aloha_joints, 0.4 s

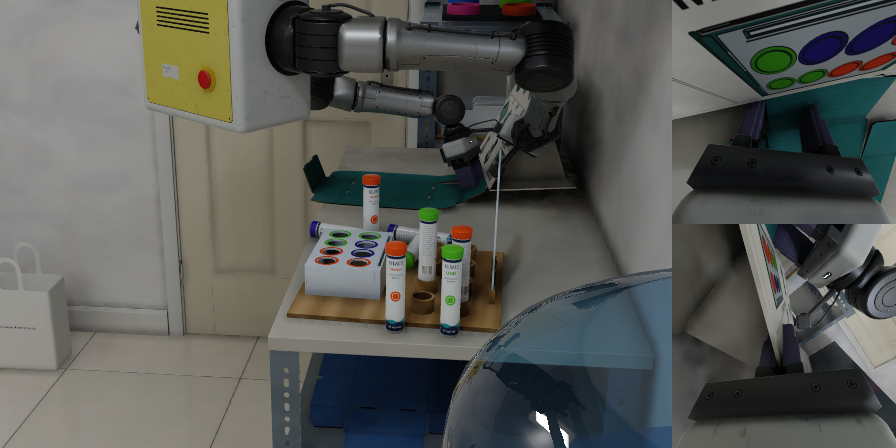R joints 89 52 -126 91 -121 -17 55, 618 -245 1002, 61 71 -35, -53 70 47, 4. L joints 61 -9 -72 39 66 -62 -29, 621 -133 884, 11 -37 -92, -95 -31 2, 45. Torso joints 421. Base. Camera -1097 -1389 1528, 67 66 -34, 70 -71 0
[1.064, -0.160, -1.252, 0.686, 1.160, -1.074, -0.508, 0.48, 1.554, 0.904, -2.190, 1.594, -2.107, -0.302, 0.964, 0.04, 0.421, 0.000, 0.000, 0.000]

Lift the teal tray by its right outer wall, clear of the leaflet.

[1.058, -0.177, -1.264, 0.660, 1.144, -1.061, -0.503, 0.48, 1.586, 0.890, -2.233, 1.599, -2.112, -0.360, 1.062, 0.00, 0.420, 0.000, 0.000, 0.000]
